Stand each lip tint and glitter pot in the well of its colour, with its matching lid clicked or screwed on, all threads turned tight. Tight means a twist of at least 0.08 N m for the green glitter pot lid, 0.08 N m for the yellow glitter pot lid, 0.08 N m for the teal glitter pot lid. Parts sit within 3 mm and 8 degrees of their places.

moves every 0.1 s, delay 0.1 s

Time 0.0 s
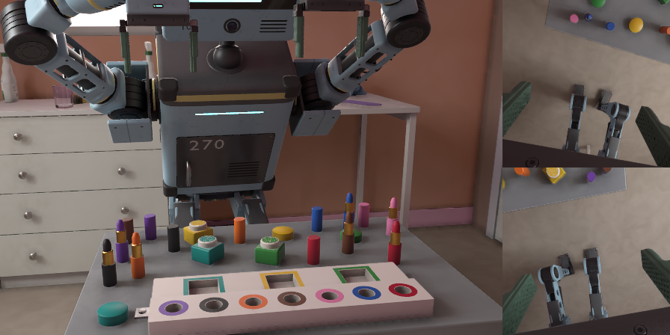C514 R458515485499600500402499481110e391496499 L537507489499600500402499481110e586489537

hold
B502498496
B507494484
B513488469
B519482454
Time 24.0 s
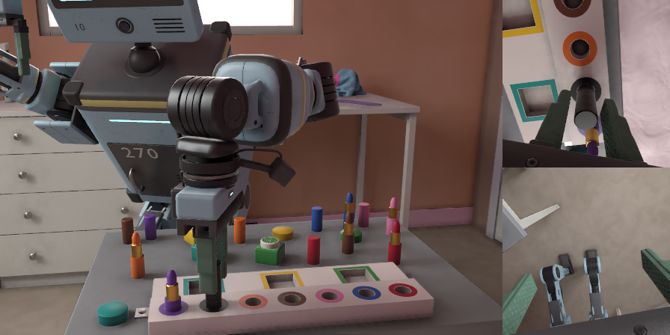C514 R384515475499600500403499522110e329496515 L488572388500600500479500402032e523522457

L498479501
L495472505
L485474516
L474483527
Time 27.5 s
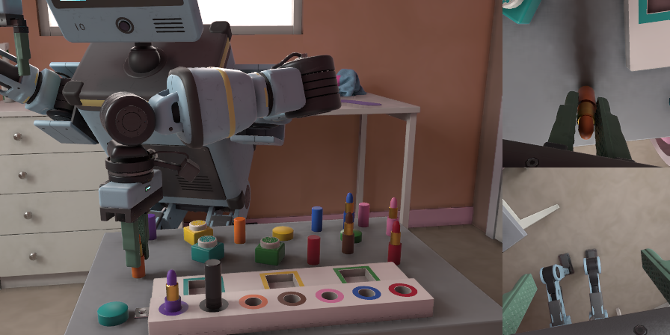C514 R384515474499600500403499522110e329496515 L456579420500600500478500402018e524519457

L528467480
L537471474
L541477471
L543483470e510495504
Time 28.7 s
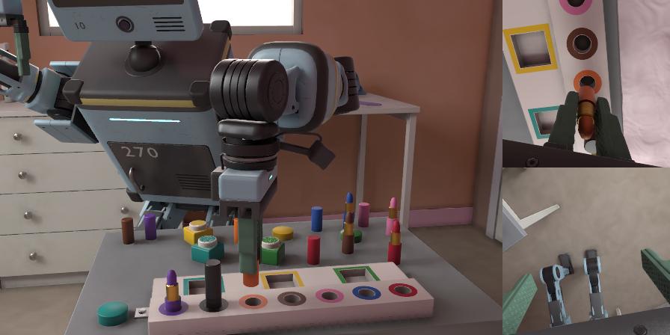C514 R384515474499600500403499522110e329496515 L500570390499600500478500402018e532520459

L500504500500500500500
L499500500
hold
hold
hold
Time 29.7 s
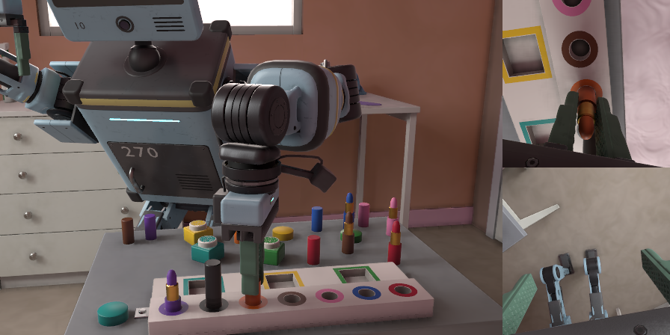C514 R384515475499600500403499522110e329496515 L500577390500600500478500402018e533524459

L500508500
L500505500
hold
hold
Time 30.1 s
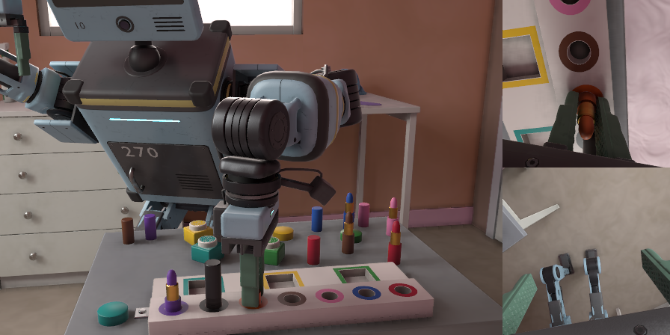C514 R384515475499600500403499522110e329496515 L500579390500600500478500402018e534525459

L500500500500500500514
hold
hold
hold
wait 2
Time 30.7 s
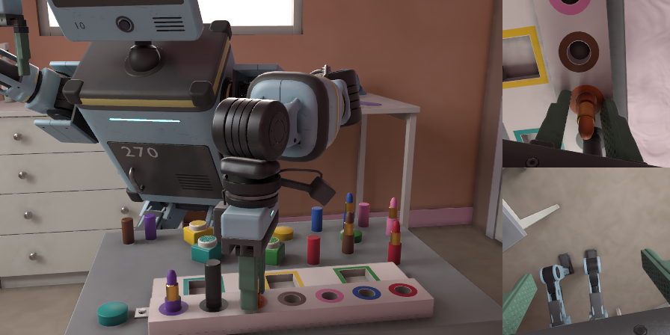C514 R384515475499600500403499522110e329496515 L500579390500600500478500402032e534525459

L500499500
L500494500
L500486500
L500473500
L499463502500501500500e497480503
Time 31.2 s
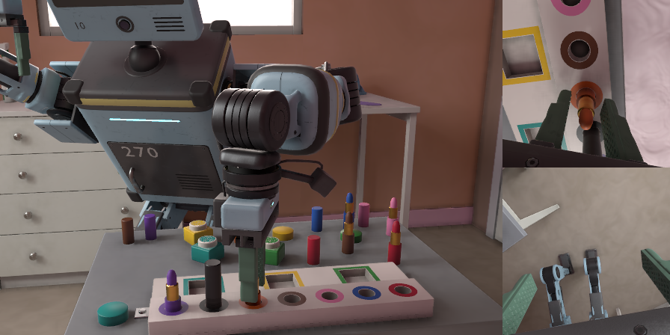C514 R384515474499600500403499522110e329496515 L500573390500600500478500402032e533522459

L494464515500505500500
L489471529500509500500
L486485541500513500500
L483495548501516500520
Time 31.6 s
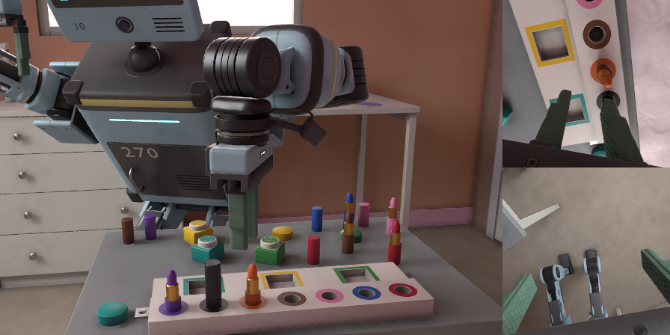C514 R384515475499600500403499522110e329496515 L496561400500600499467499406032e540515464

L481502552501517500500
L481506553500517500500
L481509552500517500500e518500511
L481510551501516500500e511500507
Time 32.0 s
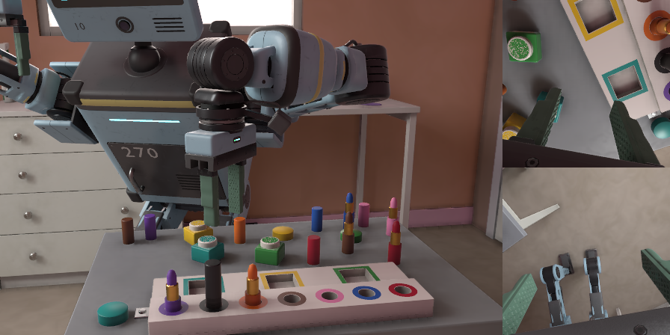C514 R384515475499600500403499522110e329496515 L488563422500600499444499417052e549515469

L481513551501516500500e509503505
L481515550501516501500e506504503
L482518549501516501500e502503501
L483520546501515500500e501504499
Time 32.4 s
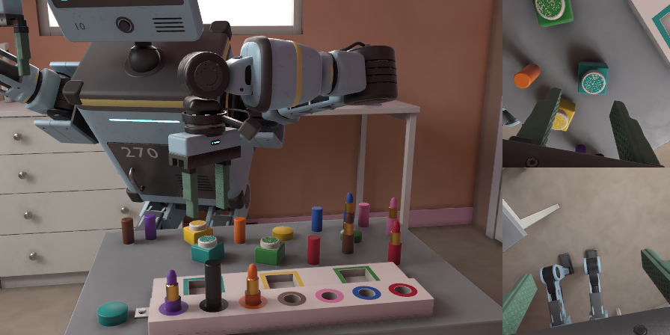C514 R384515475499600500403499522110e329496515 L480569443500600499426499433052e552516471

L487519534501511500500e499506497
L491517522501507500500e499505497
L496511510
L499504503
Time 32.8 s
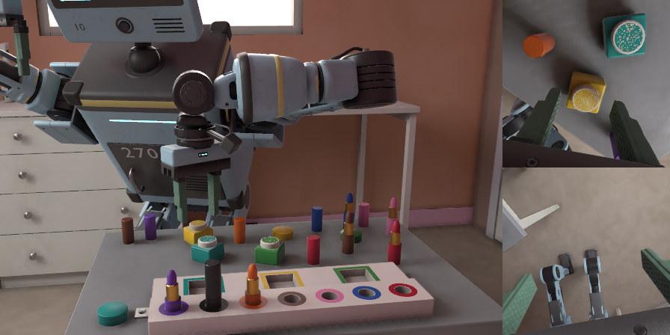C514 R384515474499600500403499522110e329496515 L476576454500600500419500442052e551518470

hold
hold
hold
L499507500
L499514500
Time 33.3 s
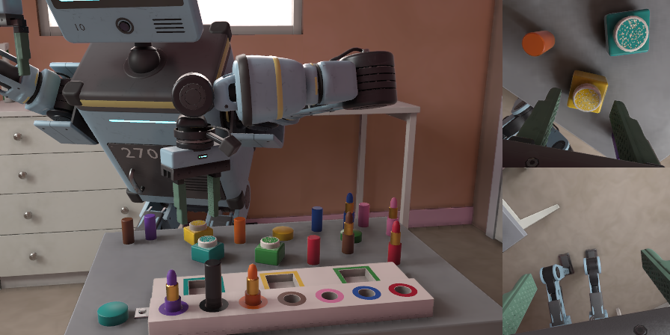C514 R384515475499600500403499522110e329496515 L476577454500600500419500441052e551519469

L500516500
L500513500
L500508500
hold
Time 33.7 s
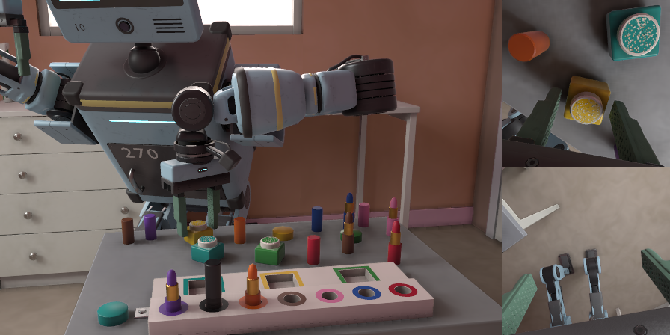C514 R384515475499600500403499522110e329496515 L476583454500600500419500441052e551521469

hold
L500499500500500501460
L500500500500500501460
L500500500500500500460
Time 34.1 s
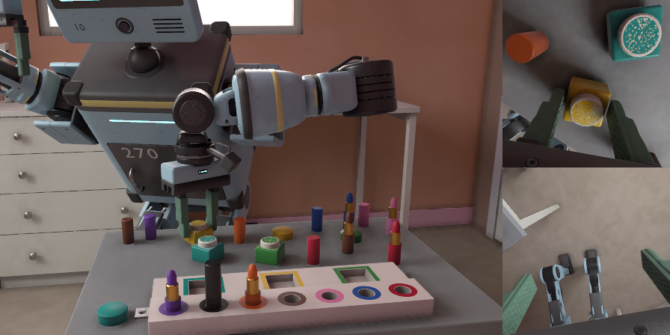C514 R384515475499600500403499522110e329496515 L476582454499600500419499441039e551521469

L500500500500500500490
L500500500500500500490
L500500500500500500490
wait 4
L501490499
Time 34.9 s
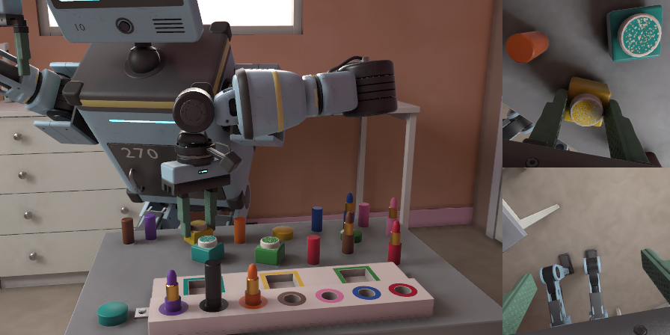C514 R384515475499600500403499522110e329496515 L476582454500600500419500441039e551521469

L503479495500502500500
L511470483499505500500e507487508
L520469471498508500500
L527475462497511501500
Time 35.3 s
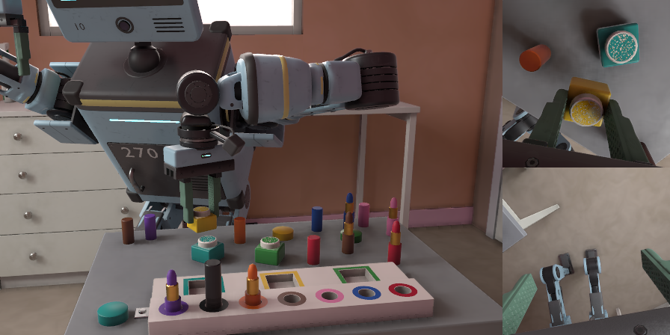C514 R384515475499600500403499522110e329496515 L480571447499600499415499447039e554517472

L530484457497512501500
L532491455497513500500
L532496454497513500500
L532501454497513501500
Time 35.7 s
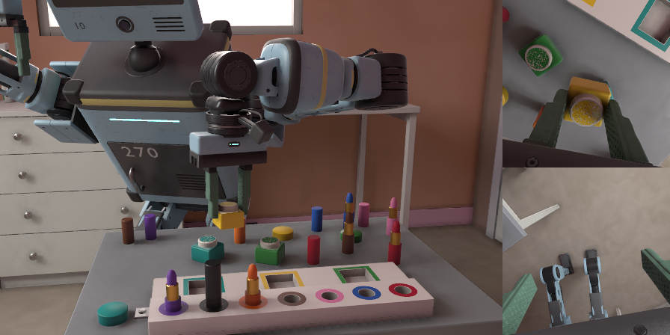C514 R384515474499600500403499522110e329496515 L492567431498600496408496462039e558519474

L531505455497513501500e502504501
L530511456496513501500
L527516460497512501500
L519520472498508501500
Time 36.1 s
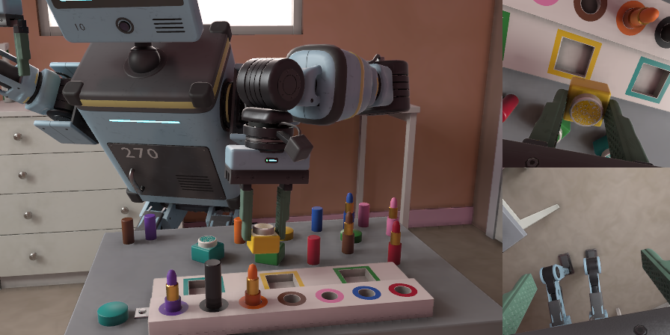C514 R384515475499600500403499522110e329496515 L507571410494600492402493482039e559523474

L510519484498505500500
L503512494
hold
hold
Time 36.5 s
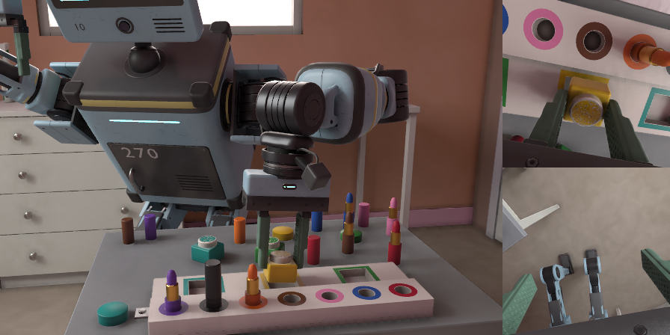C514 R384515475499600500403499522110e329496515 L510576406494599491401492487039e559525473

L500500500
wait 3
L501502502
L503504504
L504505505
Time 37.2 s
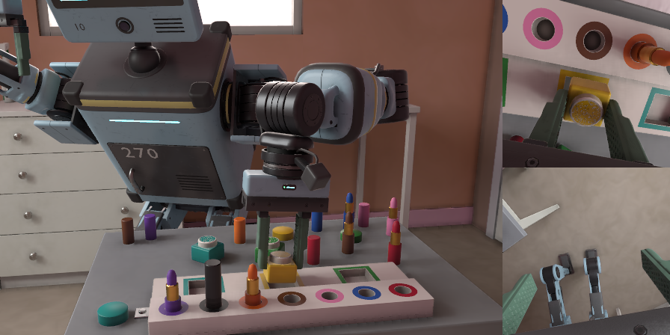C514 R384515475499600500403499522110e329496515 L510577406494599491401492487039e559526474

L503505505501500500500
L501506502503500499500
L500507500505500497500
L499508499506500495500
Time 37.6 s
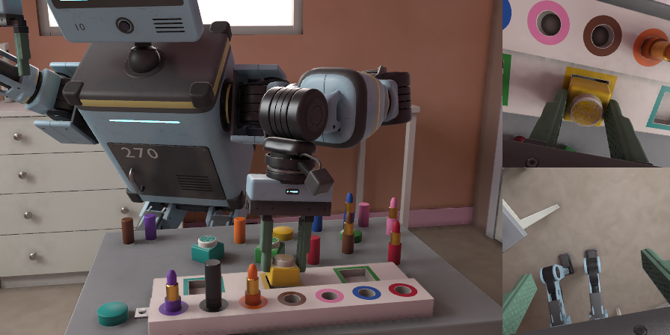C514 R384515475499600500403499522110e329496515 L511579407494600493401493486039e559526473

L499506499506500495500
L499503499504500497500
hold
hold
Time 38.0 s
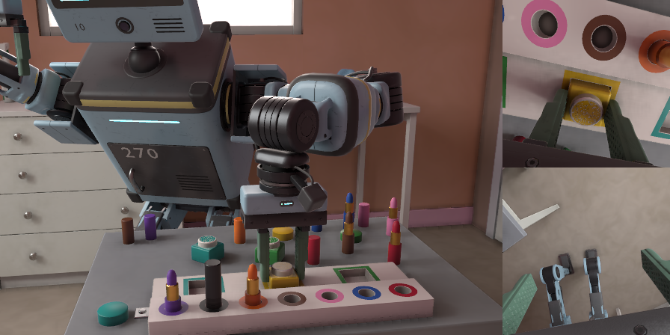C514 R384515474499600500403499522110e329496515 L510581407500600500401500486039e555526470

hold
L500500500500500500513
hold
hold
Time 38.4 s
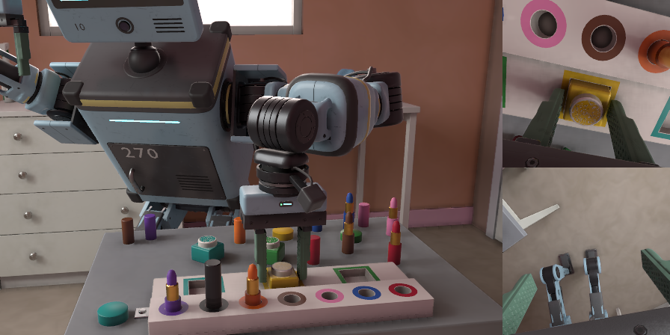C514 R384515475499600500403499522110e329496515 L510581407500600500401500486052e555526470

hold
L500496500
L500490501500501500500
L498486512500507500500
L496485531500515500500e517493514
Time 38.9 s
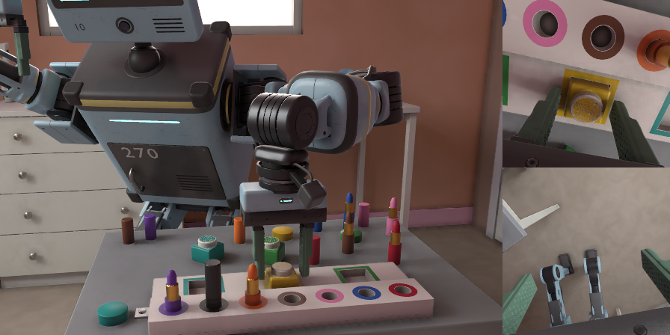C514 R384515474499600500403499522110e329496515 L510578408500600500401500488052e556525471

L495488545500522500500e523496520
L495493551500526500500e524499523
L495500547500524500500
L496505535501518500500
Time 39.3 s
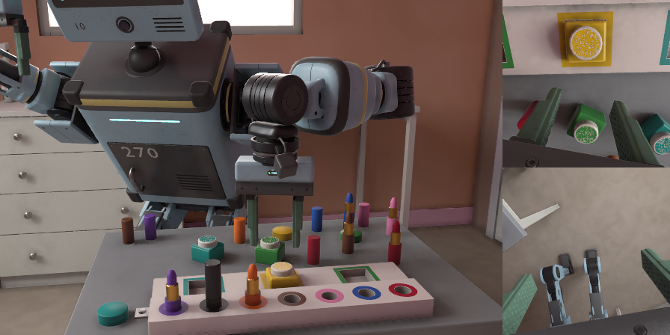C514 R384515475499600500403499522110e329496515 L508574426500600499402500520052e566524480

L498507521501511500500
L499504509
hold
L500500500
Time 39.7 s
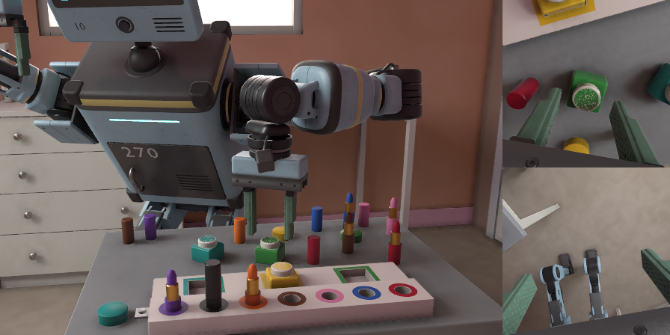C514 R384515475499600500403499522110e329496515 L507576434500600500406500533052e568526482

hold
hold
L500508500
L500515500500501500500
L500516500
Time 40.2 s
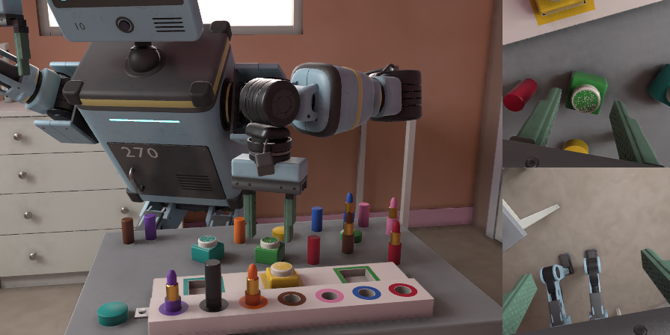C514 R384515475499600500403499522110e329496515 L507579434500600500406500534052e568527482

L500513500
L500508500
hold
hold
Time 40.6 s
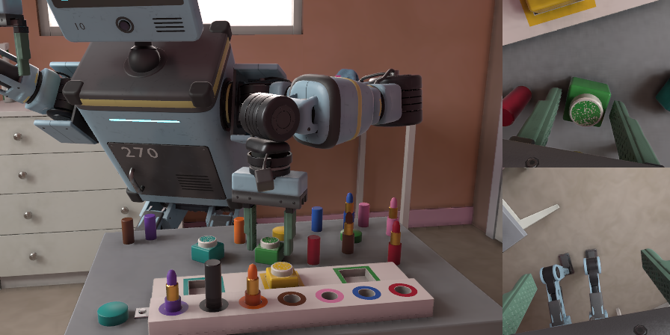C514 R384515475499600500403499522110e329496515 L507583434500600500406500534052e568528482

L500500500500500501460
L500500500500500500460
L500500500500500500460
L500500500500500500490
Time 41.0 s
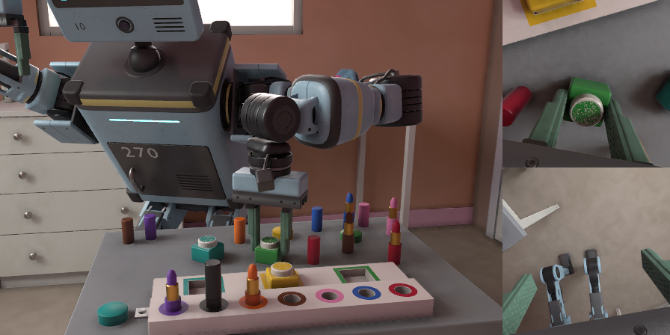C514 R384515475499600500403499522110e329496515 L507583434500600500406500534039e568528482

L500500500500500500490
L500500500500500500490
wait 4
L500490500
L502480498
L510471492499496499500
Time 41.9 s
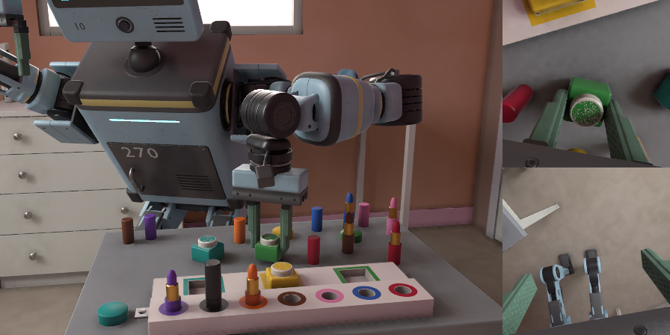C514 R384515475499600500403499522110e329496515 L507579434500600500406500534039e568527482

L519468485498491499500e502489505
L529475477498487499500e502489505
L537486471497483498500e503497504
L540498469497482497500e502502502
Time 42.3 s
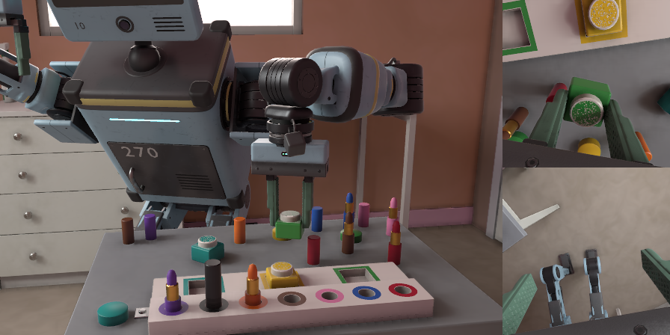C514 R384515475499600500403499522110e329496515 L519568425502600497401502516039e569524484

L540505469497482497500e501502501
L538511471497483497500
L534515474497485497500
L523517482498490497500
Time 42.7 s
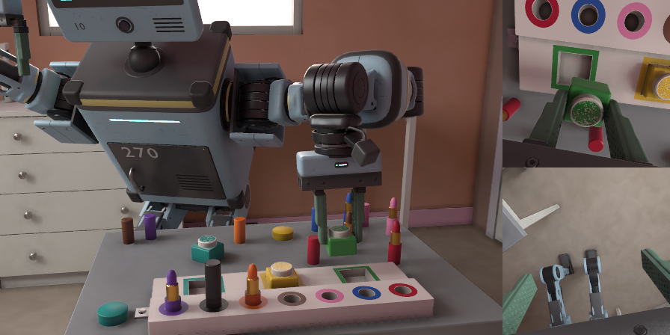C514 R384515475499600500403499522110e329496515 L536572413507600495401506491039e569526483

L512515490498494498500
L504509496
hold
hold
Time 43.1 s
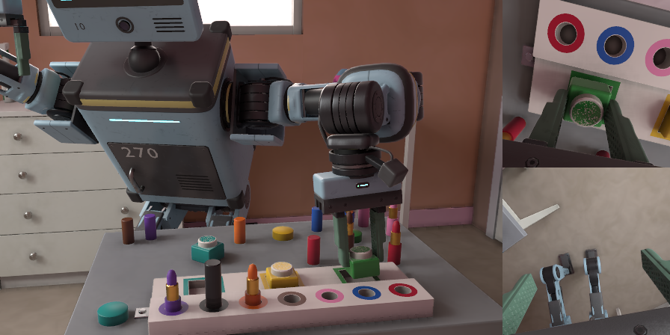C514 R384515475499600500403499522110e329496515 L539577410509599493401508485039e568527483

hold
L500500500
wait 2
L498502501
L496503503
L495505504
L495505504
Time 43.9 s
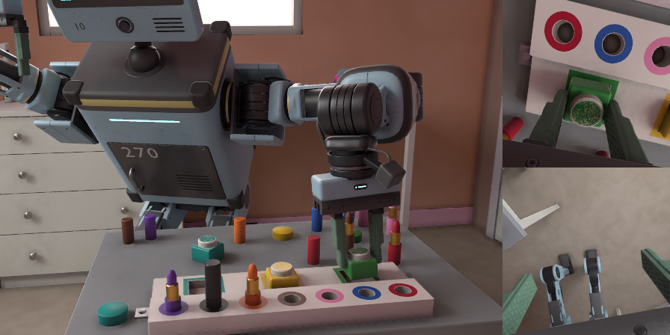C514 R384515475499600500403499522110e329496515 L538577411509599493401508486039e569527483

L498506502502500502500
L500506500504500505500
L501507499505500507500
L501506499504500506500
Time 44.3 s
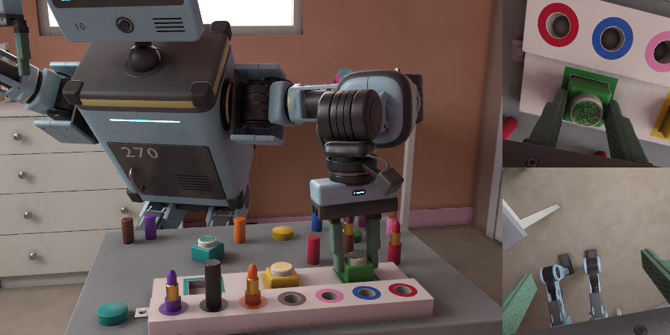C514 R384515474499600500403499522110e329496515 L537580411504600497401504485039e568528483

L501504499503500504500
L500501499501500501500
hold
hold
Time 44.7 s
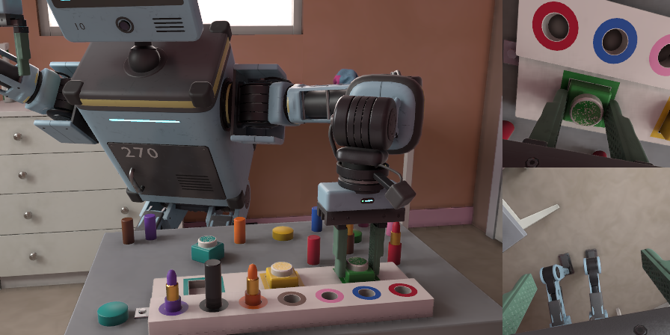C514 R384515475499600500403499522110e329496515 L538581411500600500401500485039e568529482

L500500500500500500513
hold
hold
L501500500
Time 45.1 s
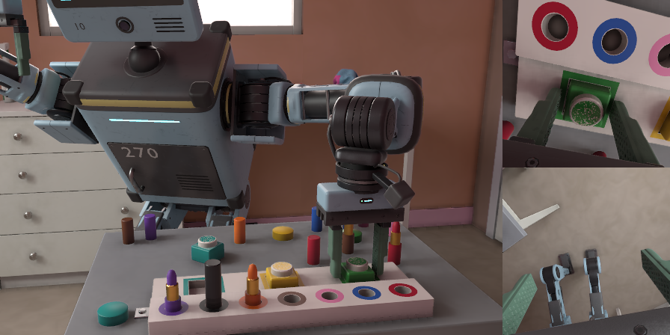C514 R384515475499600500403499522110e329496515 L537581411500600500401500486052e568529482

L501499500
L500494501
L500486504500498500500
L502478516500489500500
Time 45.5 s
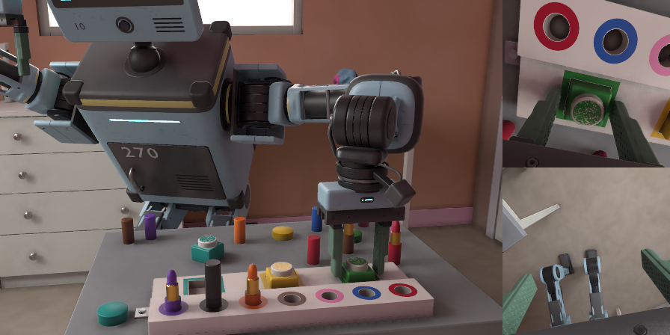C514 R384515474499600500403499522110e329496515 L538580411500600500401500485052e568528483

L505473530500479500500
L507474542500471500500
L507478549501466500480
L507483551501463500500
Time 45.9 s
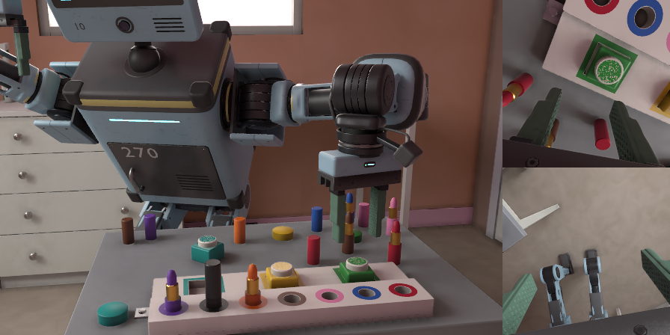C514 R384515475499600500403499522110e329496515 L540569425500600499411500453051e577528494

L508486553500462500500
L508489554500462500500
L508492554501462501500
L508497553501462501500
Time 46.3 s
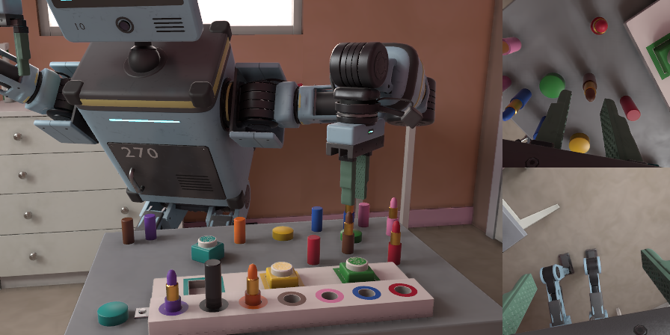C514 R384515475499600500403499522110e329496515 L543564445500600499444499417032e583532507

Re500500500 L508503551501464500500e511512543
L506509539501472500500e507507536
L503513524501483500500e503503525
L501510511
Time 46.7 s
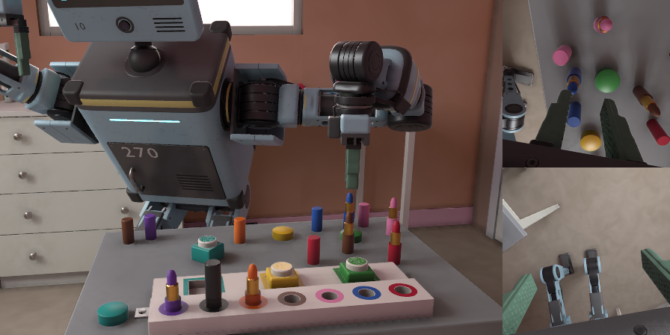C514 R384515475499600500403499522110e329496515 L546565466500600499493499400032e588538526

L500504503501498500500
hold
hold
hold
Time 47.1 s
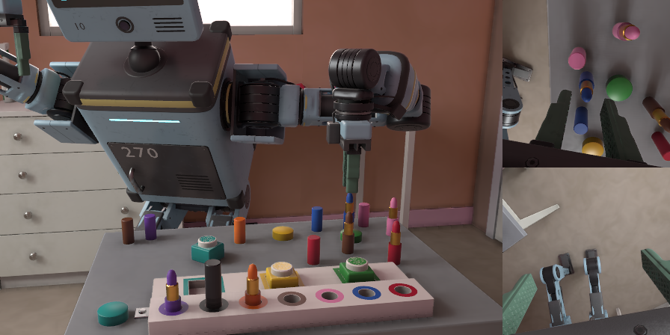C514 R384515475499600500403499522110e329496515 L546567468500600500497500400032e588538527

L500507500
L500516500
L500525500
L501529500
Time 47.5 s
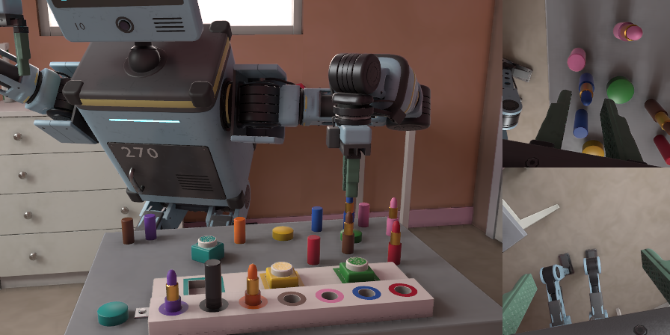C514 R384515475499600500403499522110e329496515 L546570468500600500497500400032e589538528

L500525500
L500517500
L500508500
L500502500
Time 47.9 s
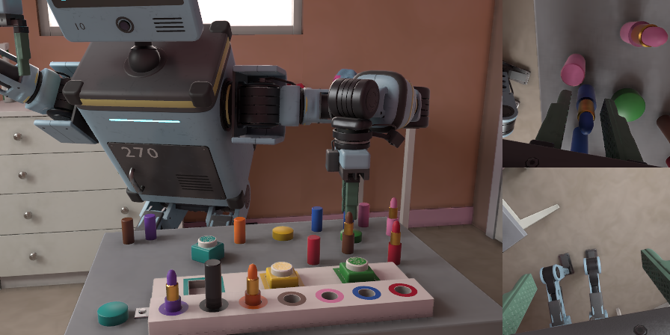C514 R384515475499600500403499522110e329496515 L546581468500600500497500400032e589538531

hold
L500500500500500500468
hold
hold
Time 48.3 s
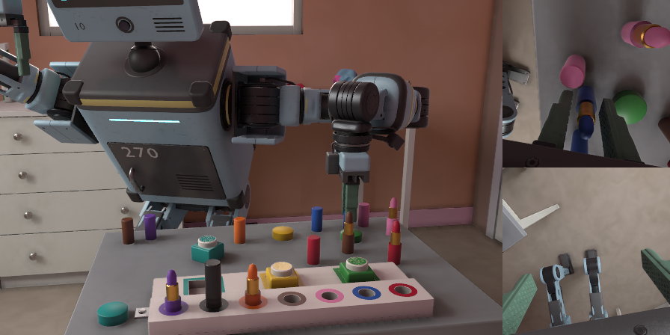C514 R384515475499600500403499522110e329496515 L546581468500600500497500400019e589538531

hold
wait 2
L500490500
L500478498
L499468488
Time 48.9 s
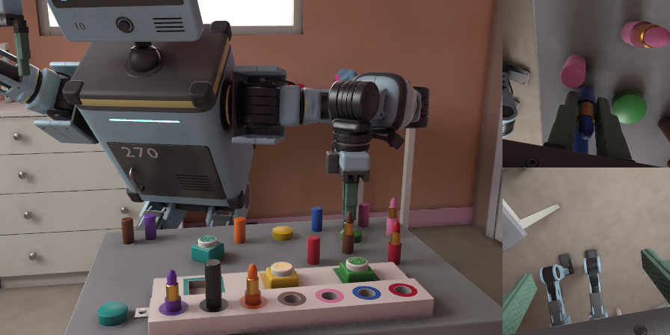C514 R384515475499600500403499522110e329496515 L546578468500600500497500400018e589538530

L497463476
L495466464500500500500
L494474456
L494483450
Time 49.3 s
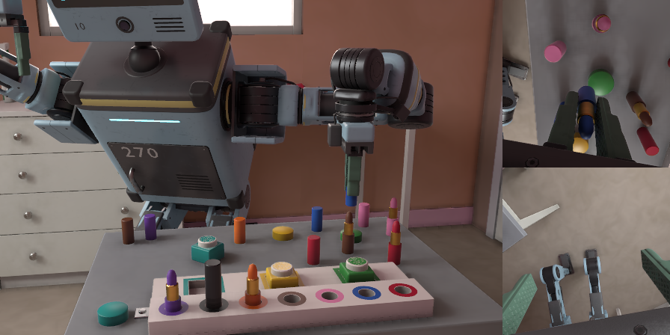C514 R384515475499600500403499522110e329496515 L544564456500600500497500400018e586534513

L494489447
Re500500500 L494494447e480490458
L494498446e479489461
L494501446
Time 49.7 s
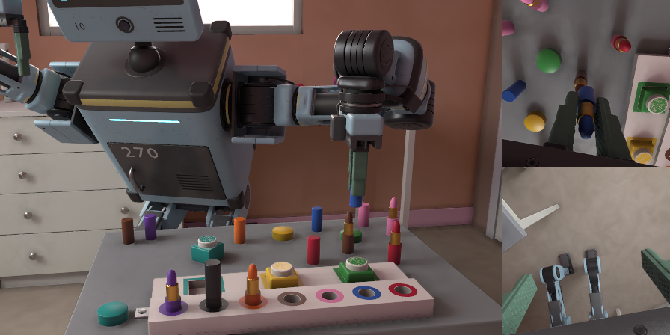C514 R384515474499600500403499522110e329496515 L542559434499600501497501400018e577530494

L494506447
L494510446
L494513448
L495519451
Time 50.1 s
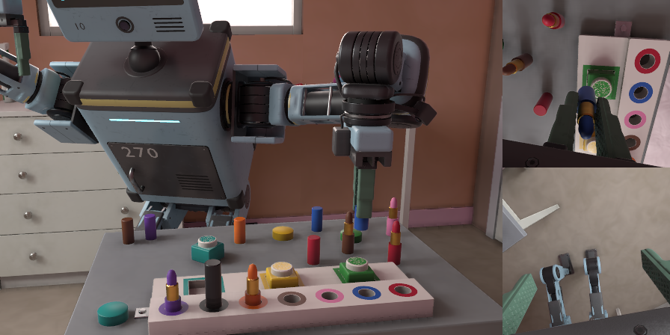C514 R384515475499600500403499522110e329496515 L539561414499600501497501400018e568529482

L496524456
L498525470
L499521485
L501512495499500500500
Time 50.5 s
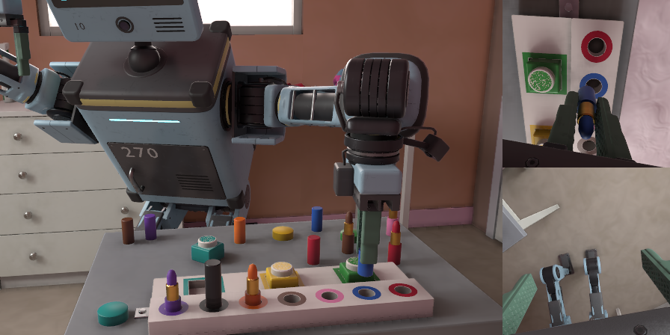C514 R384515474499600500403499522110e329496515 L537570396499600501497501400018e555530470

L501505499
hold
hold
hold
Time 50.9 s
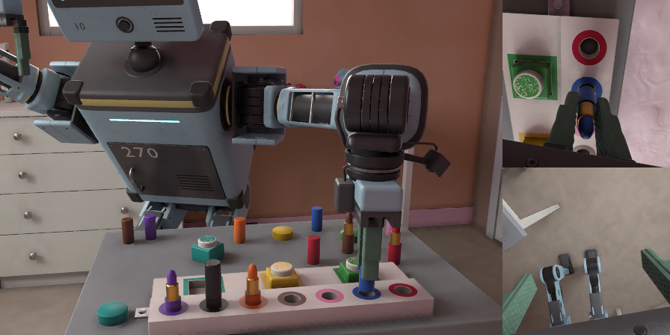C514 R384515475499600500403499522110e329496515 L537573395499600500497500400018e554531469

L500503500
L500507500
L500510499
L500511500
L500511500
